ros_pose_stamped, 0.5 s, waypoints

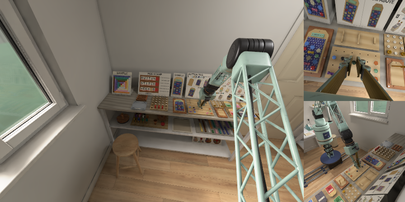R 1087 -149 68, 38 0 -92, 0 -100 0, 17. Base. Camera 67 222 821, 80 11 -59, 14 -99 0
pose: {position: {x: 1.0866, y: -0.1489, z: 0.0680}, orientation: {x: 0.981, y: 0.001, z: 0.196, w: 0.002}}
gripper: {position: 0.0165}
base: {forward: 0.0000, left: 0.0000, turn_left: 0.000}

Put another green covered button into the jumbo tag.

pose: {position: {x: 1.1304, y: -0.0225, z: 0.0677}, orientation: {x: 0.980, y: 0.001, z: 0.199, w: 0.001}}
gripper: {position: 0.0130}
base: {forward: 0.0000, left: -0.0001, turn_left: 0.000}
